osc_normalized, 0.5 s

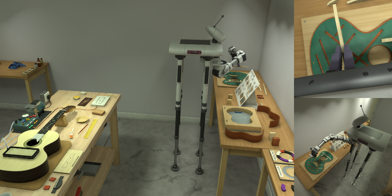R 524 617 165, 47 3 -88, 9 -100 1, 7. Base. Camera -17 -2748 1256, -16 89 -43, 99 17 -1

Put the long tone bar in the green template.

[-0.282, 0.413, -0.453, 0.014, -0.018, 0.204, 1.00, 0.000, 0.000, 0.000]
